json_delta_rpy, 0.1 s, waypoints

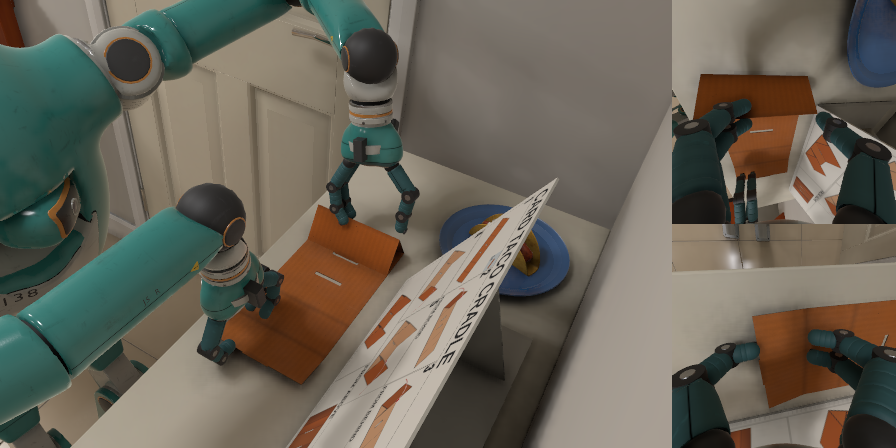R 422 101 15, -2 17 -98, -9 98 17, 47, tips 0 -33 130, 12 31 131, -12 31 131. L 459 341 68, 24 -17 -95, 97 13 22, 72, tips 0 45 146, 12 -44 147, -12 -44 147. Base. Camera 797 -266 686, -41 61 -68, 81 59 5

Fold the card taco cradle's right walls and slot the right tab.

{"right": {"position": {"x": 1.2, "y": -6.7, "z": 1.2}, "rotation": {"roll": -0.8, "pitch": 0.0, "yaw": 0.0}, "grip": 0.36, "thumb": {"thumb_x": 0.0, "thumb_y": 0.5, "thumb_z": -0.1}, "index": {"index_x": 0.0, "index_y": 0.3, "index_z": 0.1}, "middle": {"middle_x": 0.0, "middle_y": 0.1, "middle_z": -0.3}}, "left": {"position": {"x": 0.5, "y": -1.2, "z": -4.5}, "rotation": {"roll": -0.1, "pitch": -0.5, "yaw": 0.0}, "grip": 0.59, "thumb": {"thumb_x": 0.0, "thumb_y": -0.4, "thumb_z": 0.0}, "index": {"index_x": 0.0, "index_y": -5.3, "index_z": 0.6}, "middle": {"middle_x": 0.0, "middle_y": 0.8, "middle_z": 0.1}}, "base": {"forward": -0.5, "left": -0.2, "turn_left": 0.0}}
